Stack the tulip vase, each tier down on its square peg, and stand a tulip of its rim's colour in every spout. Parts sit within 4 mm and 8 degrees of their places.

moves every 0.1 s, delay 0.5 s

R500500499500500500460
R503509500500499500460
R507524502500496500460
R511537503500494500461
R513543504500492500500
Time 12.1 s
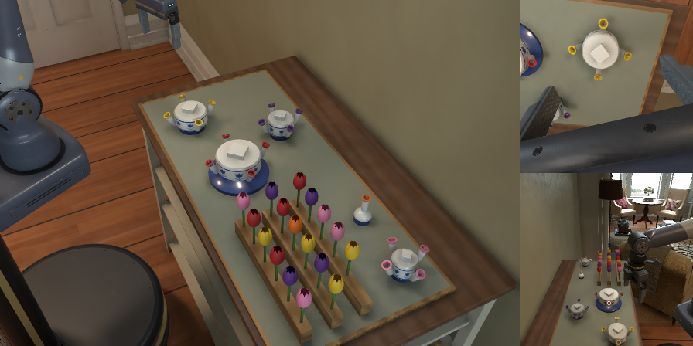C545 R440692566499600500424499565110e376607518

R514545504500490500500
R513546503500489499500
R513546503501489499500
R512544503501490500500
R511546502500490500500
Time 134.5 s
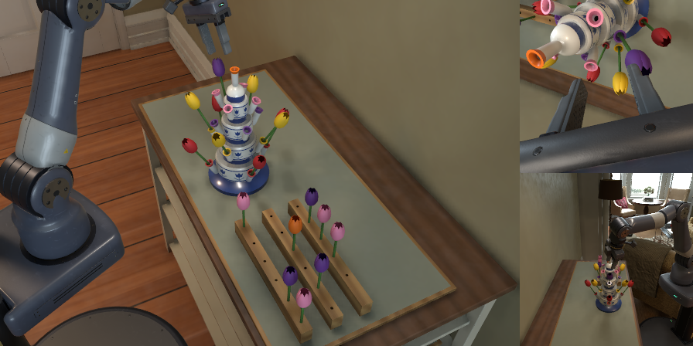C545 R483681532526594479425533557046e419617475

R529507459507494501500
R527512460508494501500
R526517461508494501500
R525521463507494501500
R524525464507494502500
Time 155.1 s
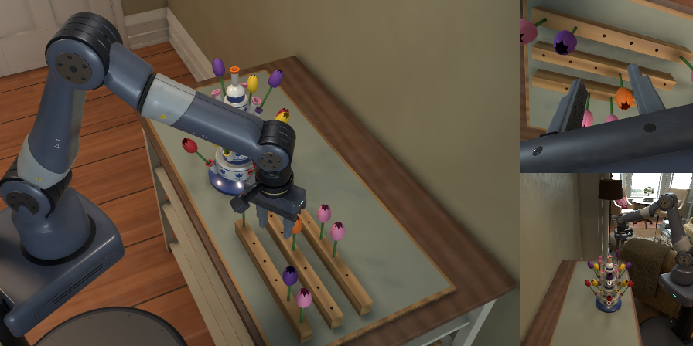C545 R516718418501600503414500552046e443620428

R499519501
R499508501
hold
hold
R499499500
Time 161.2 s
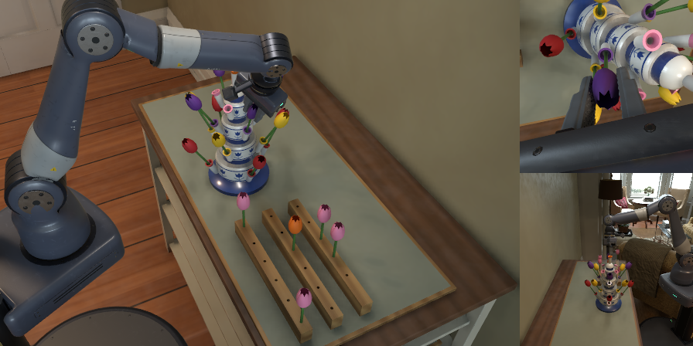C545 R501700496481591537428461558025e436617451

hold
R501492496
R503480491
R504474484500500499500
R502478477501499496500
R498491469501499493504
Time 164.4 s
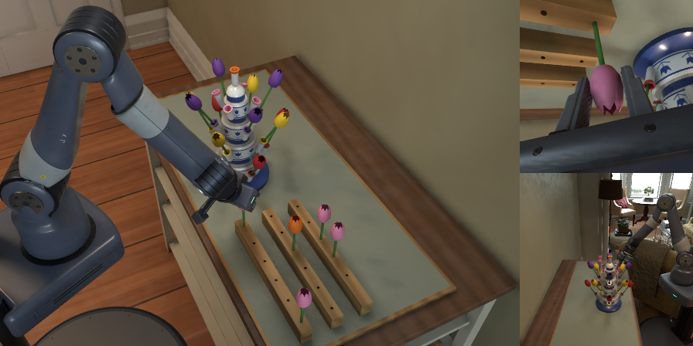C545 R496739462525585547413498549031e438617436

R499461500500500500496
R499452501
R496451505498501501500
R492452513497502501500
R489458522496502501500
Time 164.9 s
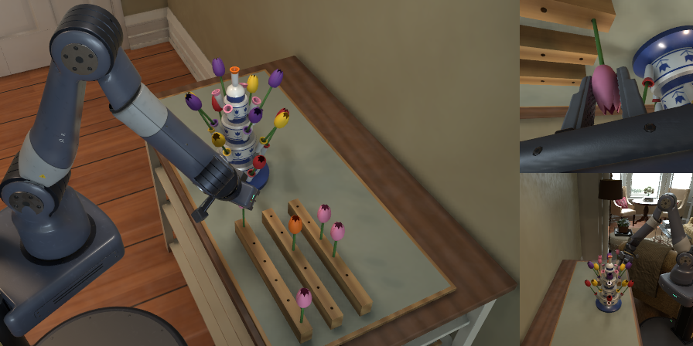C545 R496735462525585547413498549025e434615436

R488462530496502501500
R490466536496502501500
R493469539495502502500
R499469540495503502500
R504468539495503502500
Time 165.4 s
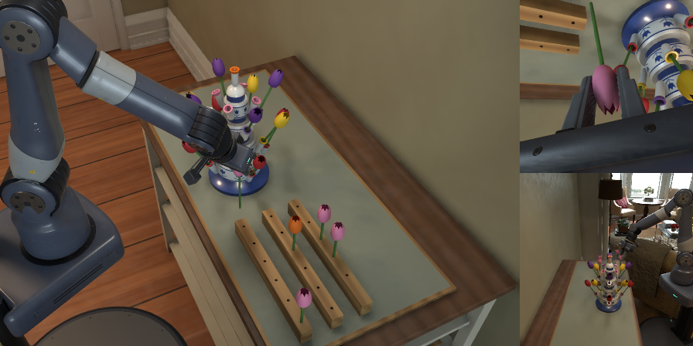C545 R494712466525587543414499550024e416608438

R509469537495503501500
R513468537494503501500
R515468536494503502500
R516468536494503502500
R517470536495503501500
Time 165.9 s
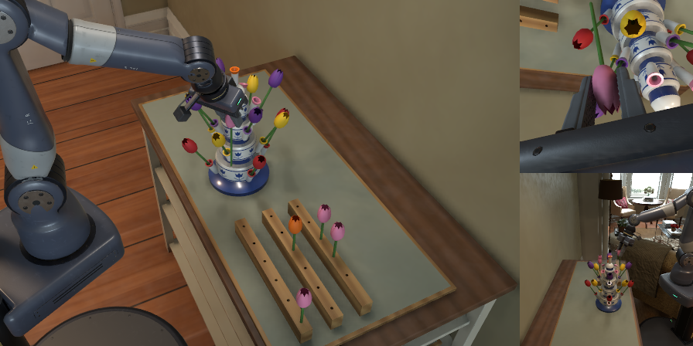C545 R490694486524591533416503554024e403605441

R517472536495503501500
R516473539495503501500
R514476542495503501500
R510481545495503501500
R504489547495502501500
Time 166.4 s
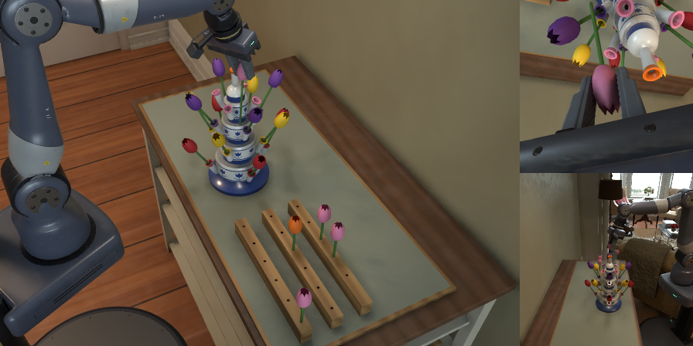C545 R499675508523595520419507558024e414608451

R498499545496502501500
R492511538497502500500
R490519525498501500500
R491521509499500500500
R495516499
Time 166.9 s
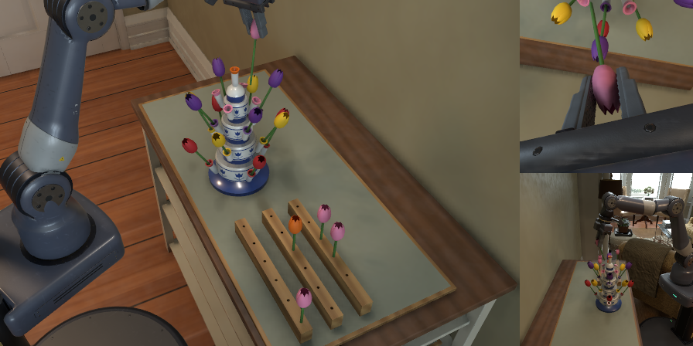C545 R505665529521597509422511561024e427616466

R497507497500500500500
hold
hold
hold
hold
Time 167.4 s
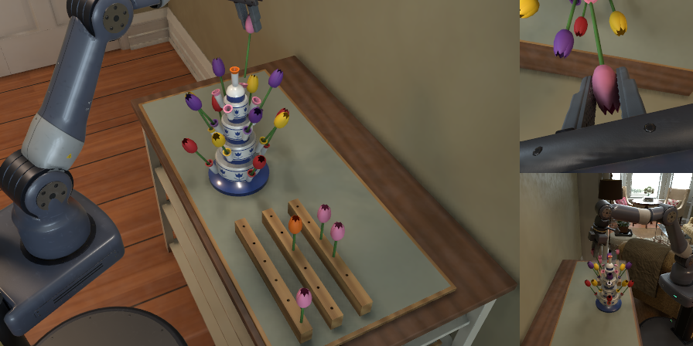C545 R501673543521598504423514562024e431624479

hold
R500499498
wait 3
R500504497499500500500
R499510496498500500500
R497517493
R496521490
R496519489
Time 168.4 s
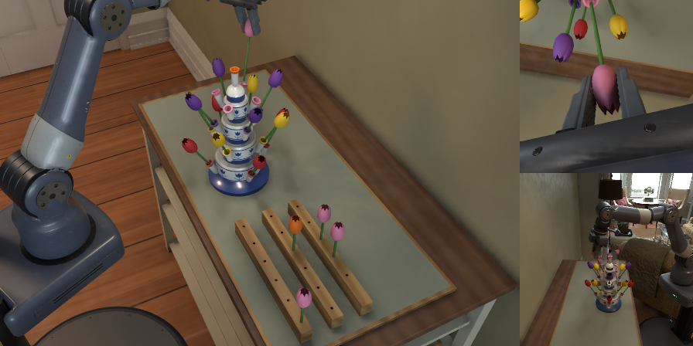C545 R501673543521598504423514562024e431624478

R497516491
R498509495
hold
hold
R500499498500500500518
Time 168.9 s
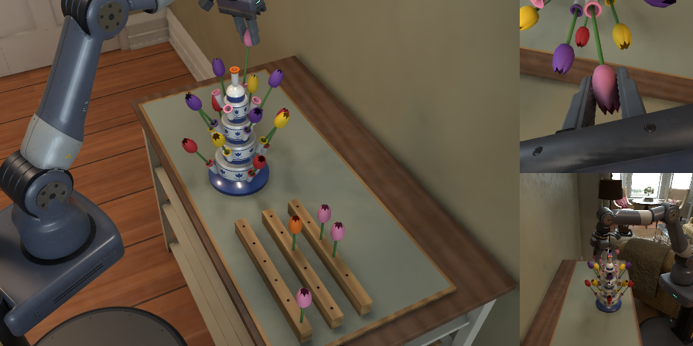C545 R500682539521598502423515562024e429622476

hold
hold
hold
R497491499
R494476499
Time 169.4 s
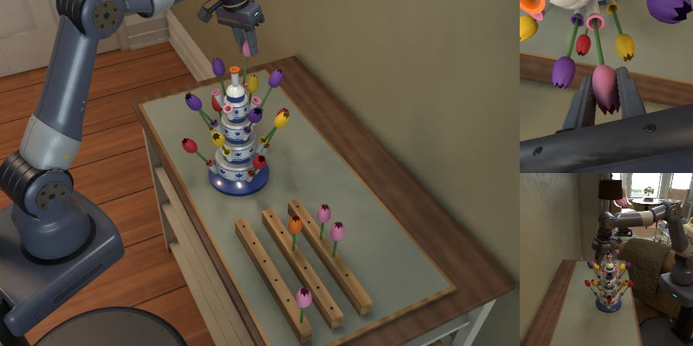C545 R499685538521598502423515562024e429621475

R495469493
R500472483500499501500
R508482470500499502504
R515493458500499502500
R519505452499498503500
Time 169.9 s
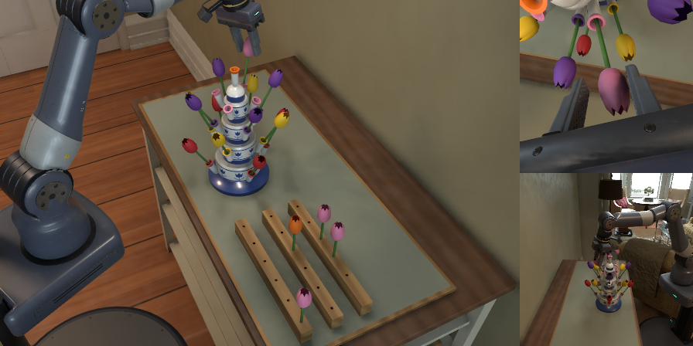C545 R499684538521598502423515562042e428621475

R522513450499498503500
R523519453499498503500
R522523455500498503500
R522526456499497503500
R522528457499497503500
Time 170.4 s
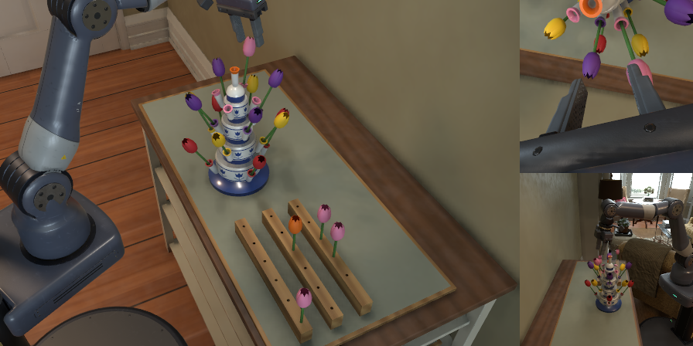C545 R501673527519598502422514561046e427617468

R522528459499498503500
R522530458499498503500
R521530460499497503500
R521531461499497503500
R522531459499498503500
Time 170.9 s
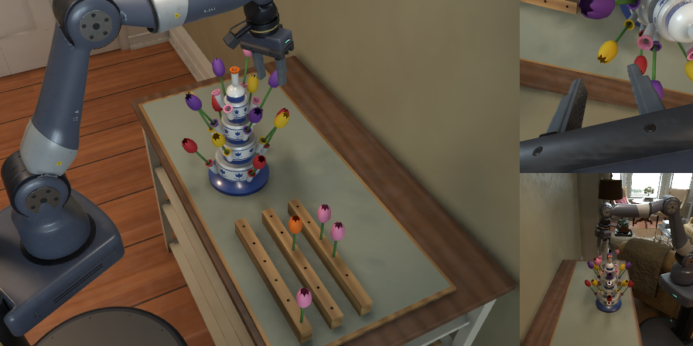C545 R515685499512599502418509557046e434617458

R522531459500498503500
R521531460500498503500
R521531460499498503500
R520533461499498502500
R517536465499498502500
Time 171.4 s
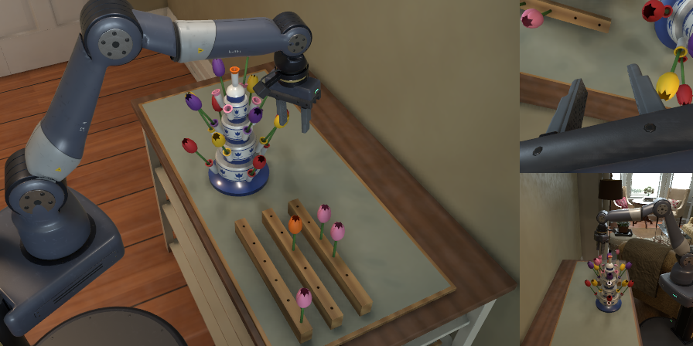C545 R527702478506600501415504553046e446623453

R512539473
R506540485500499501500
R501537495
R500531499
R499520500
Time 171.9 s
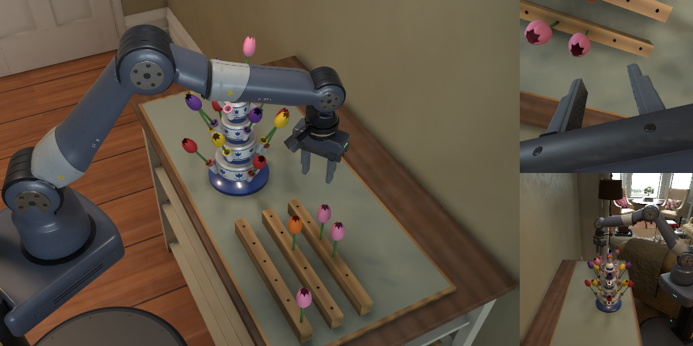C545 R539720456500600501413500549046e461635445

hold
R499500500
hold
hold
hold
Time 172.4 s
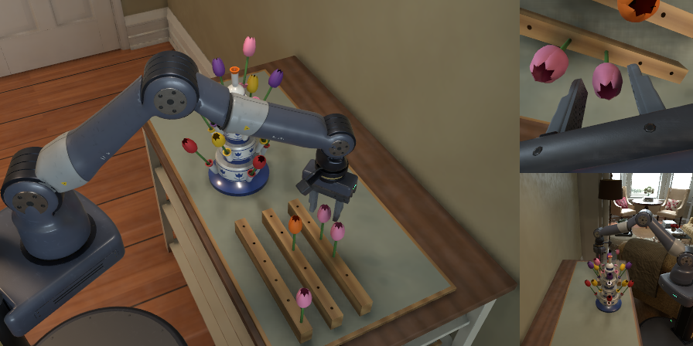C545 R542739451498600500412498548046e467643444

hold
R499499501
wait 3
R498499500500500500476
hold
hold
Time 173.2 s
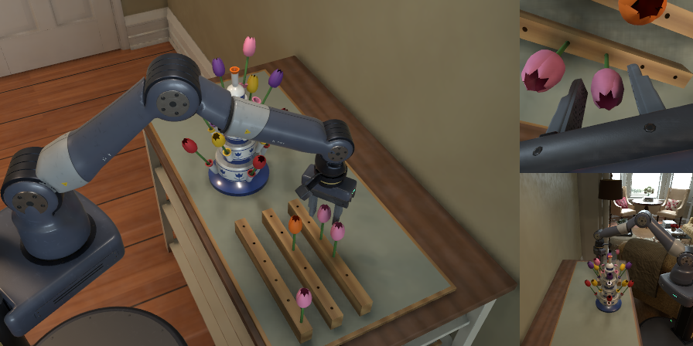C545 R542740451498600500412498548046e467643444

hold
hold
hold
R500490499
R500474499
R499459500500500500497
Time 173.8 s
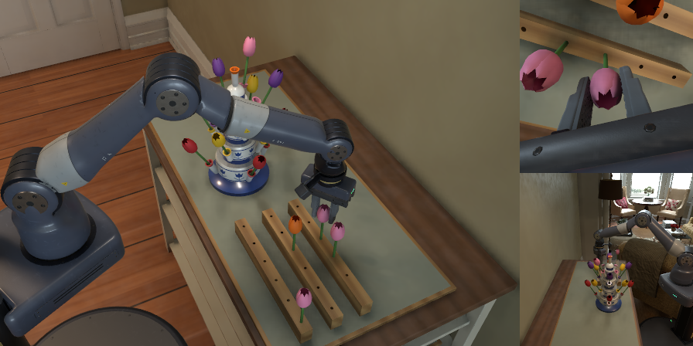C545 R541740451498600500412498548029e467643444

R498451501500500499497
R490449504500501498500
R477455508499502498500
R466464513499502497500
R459472518499502496500
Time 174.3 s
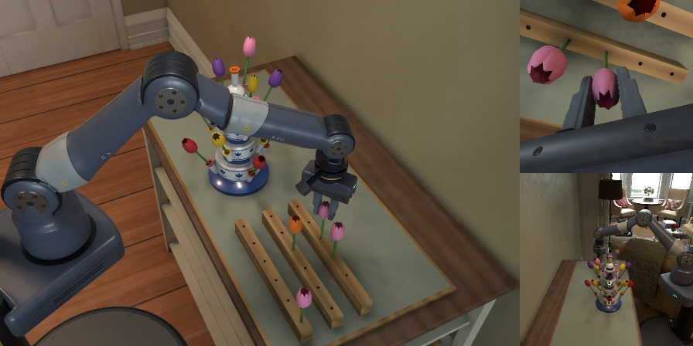C545 R542733451498600500412498548025e464639444

R456476521499502496500
R457478524499502495500
R458477526499502495500
R460476527499503495500
R463475528499503495500
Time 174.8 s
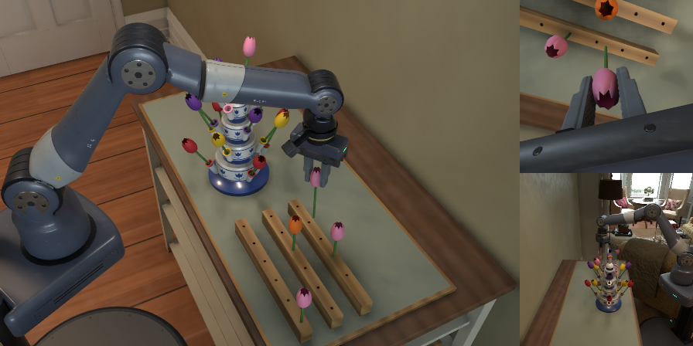C545 R533711454502600499413502550025e452627445

R465473530499503495500
R467471531499503495500
R469470532498502495500
R472470533498502495500
R473469534499503495500
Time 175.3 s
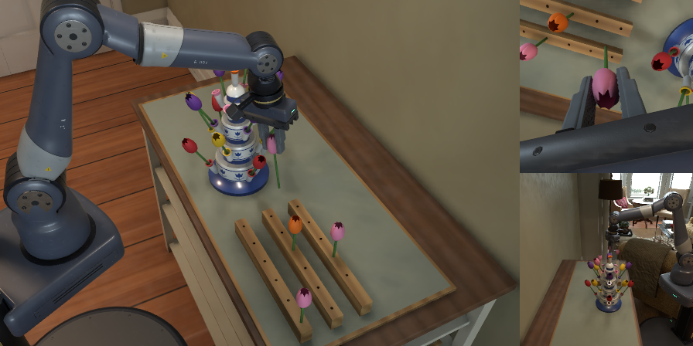C545 R509698469513599497417513554025e423610447

R474469535500503495500
R475471536499503495500
R474473538499502495500
R474475539499502496500
R473479541499502496500
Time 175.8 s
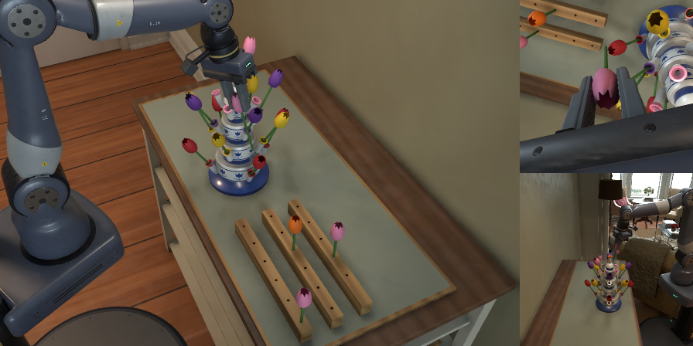C545 R492682486523597492422523558025e407606447

R473486542499502496500
R473496540500502496500
R475508537500502497500
R484517526500501498500
R494522513500501498500
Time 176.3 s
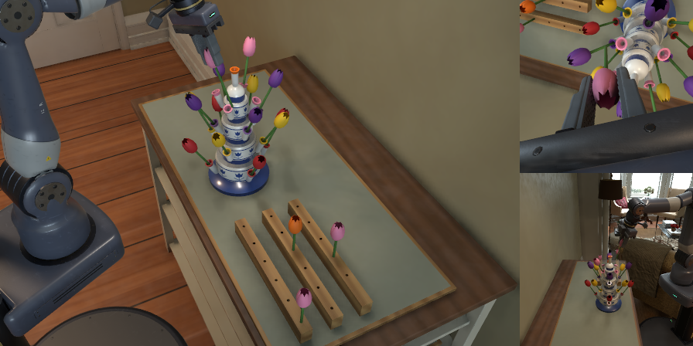C545 R479668504531595489426531560025e403606449

R501518503
R501509499
hold
hold
hold
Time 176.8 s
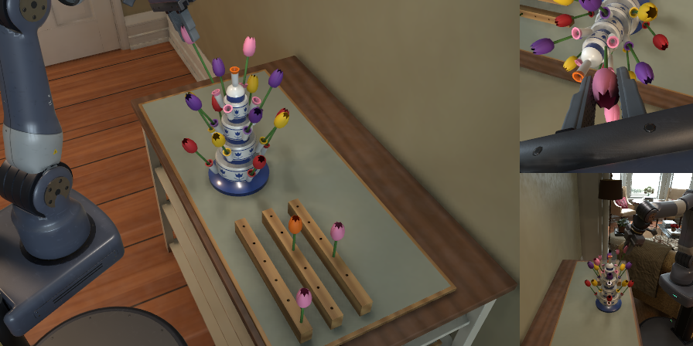C545 R466668524537592487431537562025e404608458

hold
hold
R501500499
R502500498
hold
hold
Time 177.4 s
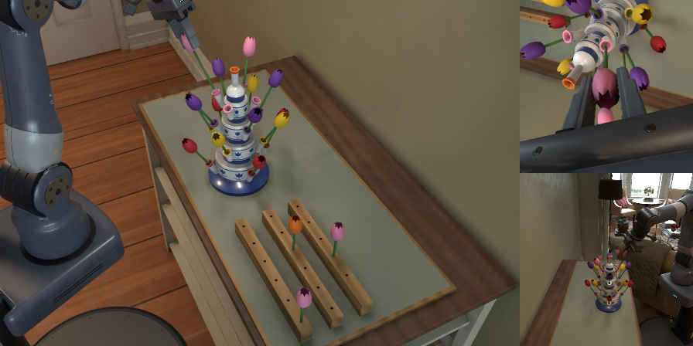C545 R466673525538592487432537563025e404608459

hold
R501504499
R503509499499500500500
R507516498
R509521496
R509520495
R507516496
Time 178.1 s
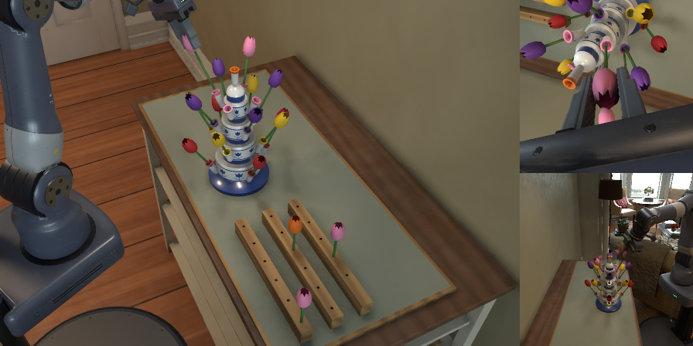C545 R466673525538592487432537563025e404608459

R504510498
hold
hold
R500499499500500500517
hold
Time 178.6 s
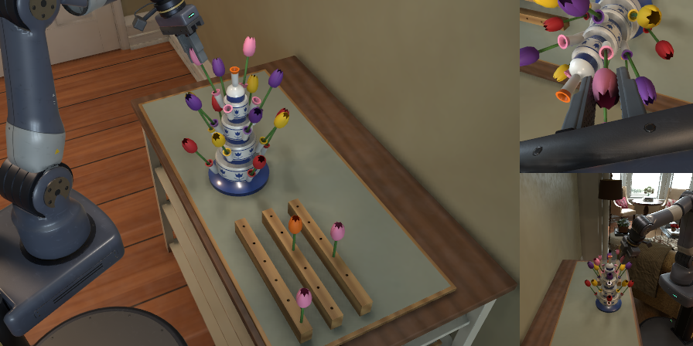C545 R470684523537592486432538562025e407609461

hold
R500500499
R499497499
R494485501
R490472502
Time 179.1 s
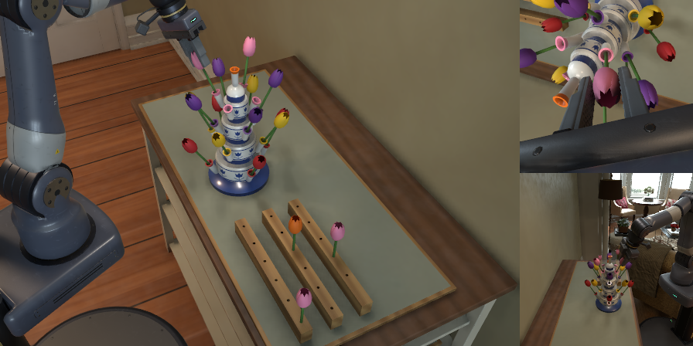C545 R471684523538592486432538562032e407609461

R492469495501500500500
R500472484502501500504
R512482469503501501500
R522491459504501501500
R528503455504501501500
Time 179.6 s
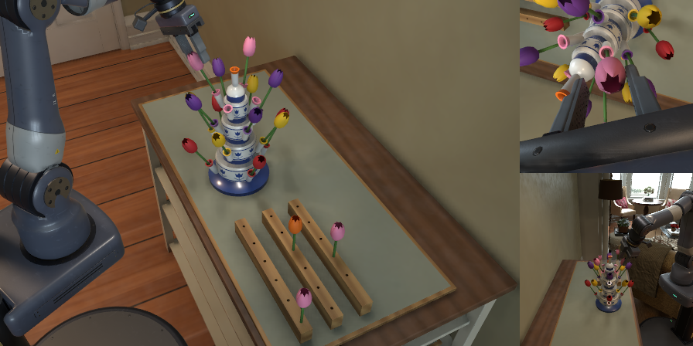C545 R468679524538592486432538562042e405608460

R530512457505501501500
R531518459505502500500
R531521461505502500500
R531523463505502501500
R532525463505502501500
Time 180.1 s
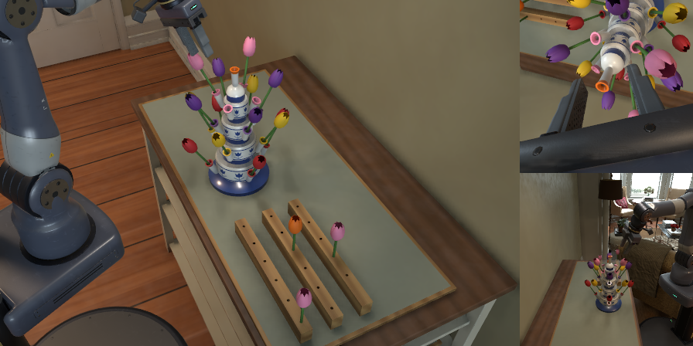C545 R474670510536593490432534565046e402606451

R531526464505501500500
R532527464506501500500
R532527465506502501500
R532527465506502501500
R532527464506502501500
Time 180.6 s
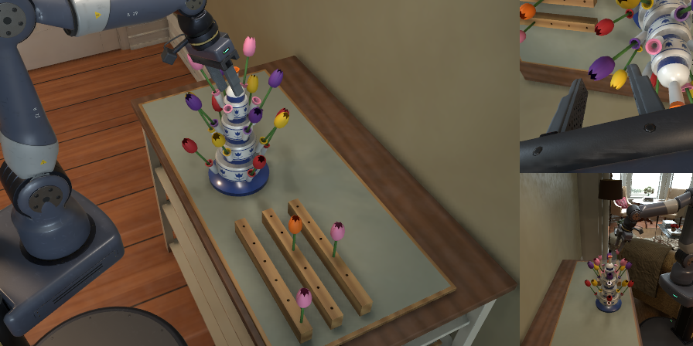C545 R491682489534594498434525570046e403605444

R531526465506502500500
R532526465506502500500
R532526465505502500500
R532526465505501501500
R532525464505501501500
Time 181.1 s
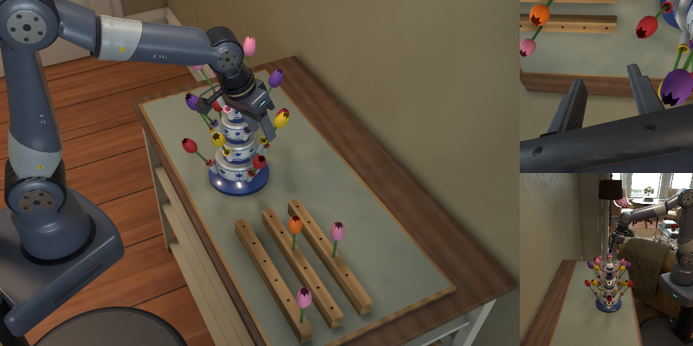C545 R511698468532594509436515575046e417608444

R532525464505502500500
R532526466504502500500
R532529471504501500500
R530533477503501500500
R524536490502501500500
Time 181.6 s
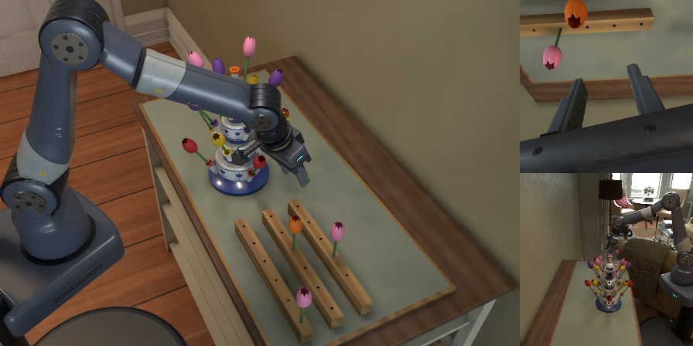C545 R527711451531593518437506578046e432614440

R518537501
R511531507
R507522507
R504512504
R501503501
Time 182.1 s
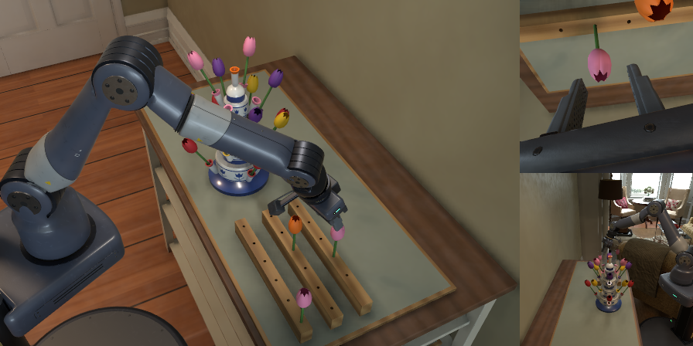C545 R545729436531592524440499580046e456630430

R499499500501500500500
hold
hold
hold
hold
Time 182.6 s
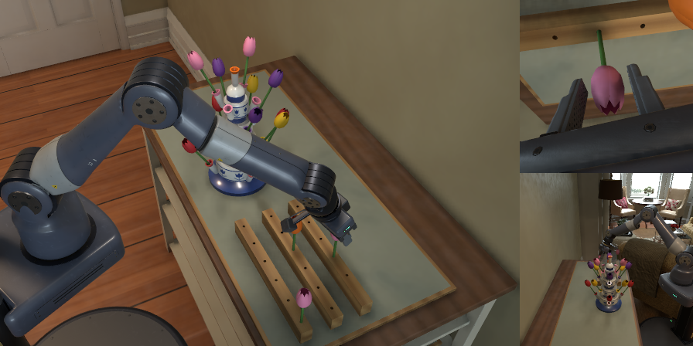C545 R549740438531592524440499580046e462637431

R498499501
hold
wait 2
R499499500500500500477
hold
hold
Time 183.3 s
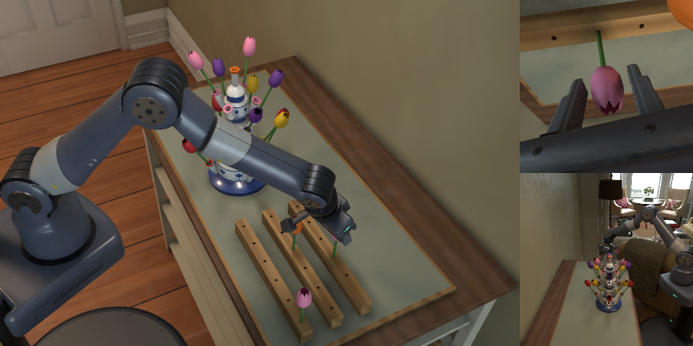C545 R549740439531592525440499580046e462637431

hold
hold
hold
R499491500
R499475500
R499460501500500500497
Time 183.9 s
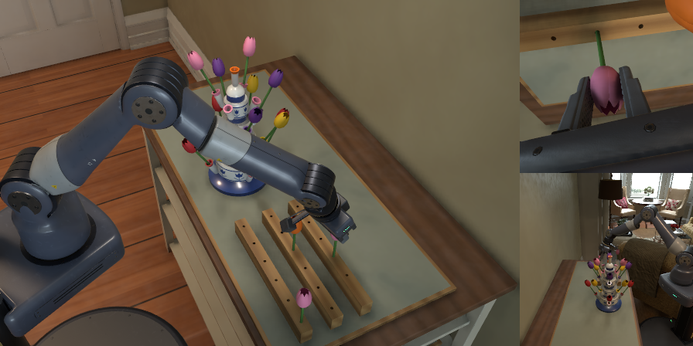C545 R549740439531592525440499580028e462637431

R498453502
R495453509501500502500
R491455519501500504500
R488458529502500505500
R486461534502500505500
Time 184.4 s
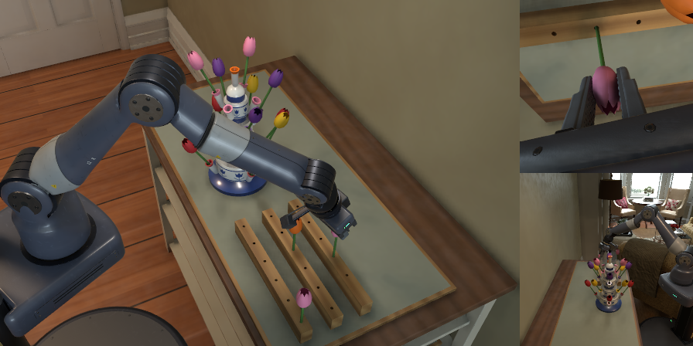C545 R549735439531592525440499580025e460634431

R485462537502500506500
R485465537503500507500
R485465538503500507500
R486465538503500507500
R485464539503500507500
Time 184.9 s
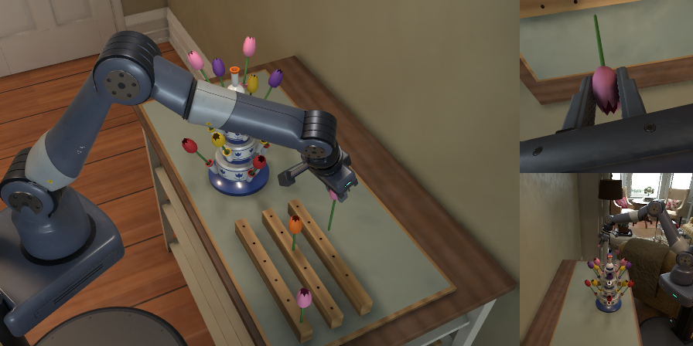C545 R545709448526593527440493580024e449624436

R484466539503500507500
R484467540503499507500
R483469540503499507500
R482471542503500507500
R480475543503500506500
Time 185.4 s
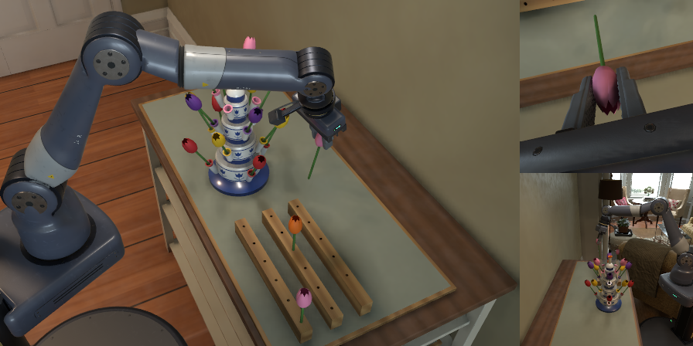C545 R537689469514594531442482579024e445621443

R478481544503500506500
R475490542502500505500
R477501534502500504500
R481511522
R489513510501500501500
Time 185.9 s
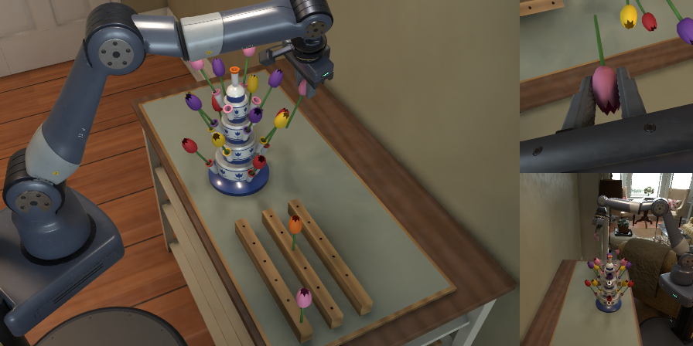C545 R529674488503594535444473578024e445622449

R495506503
hold
R499499499
hold
R498502500
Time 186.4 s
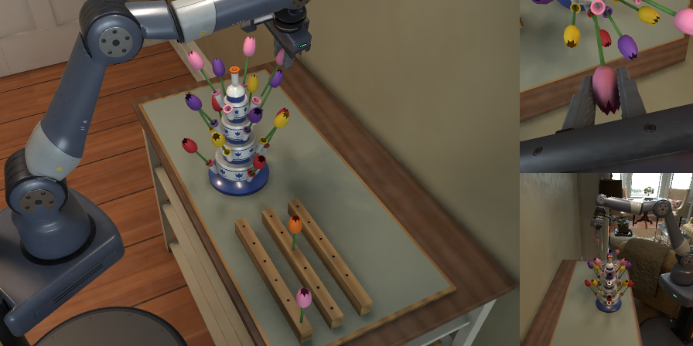C545 R517672509495592538447466577024e440620456

R497506500500500501500
R495512501
R492518502
R490520503
R490519503
R493513502
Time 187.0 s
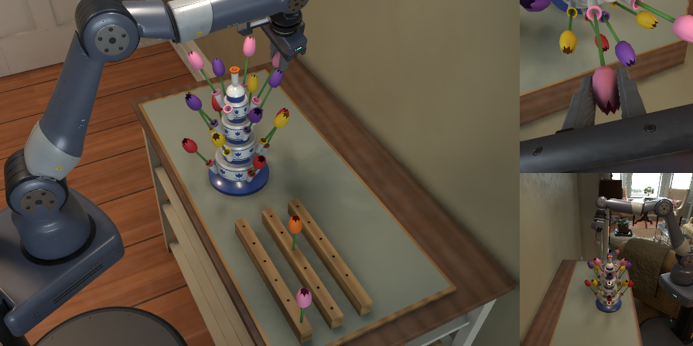C545 R516673509495592538447465577024e440620456

R497506500
hold
hold
hold
hold
